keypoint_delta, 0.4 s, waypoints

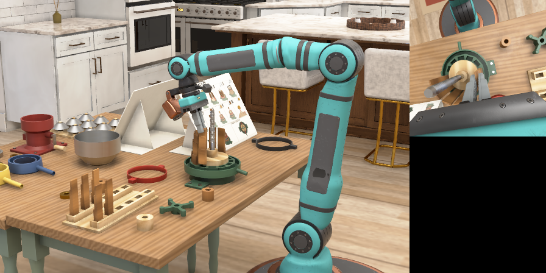R -11 602 2171, 28 95 -16, -51 1 -86, 6. Camera 798, 0 28 96, 100 0 0

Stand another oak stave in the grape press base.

R501506499497501495502501505
